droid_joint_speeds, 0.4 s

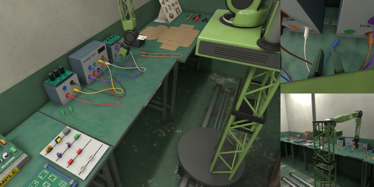R joints 11 75 114 -25 -39 -8, 817 -79 47, 49 18 -85, 36 -93 1, 22. Torso joints 979. Base. Camera 35 919 790, 39 -65 -65, -88 -48 -5

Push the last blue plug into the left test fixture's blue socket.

[-0.10, 0.02, 0.04, 0.62, -0.17, 0.17, 0.79, 0.000, 0.000, 0.000, 0.000]
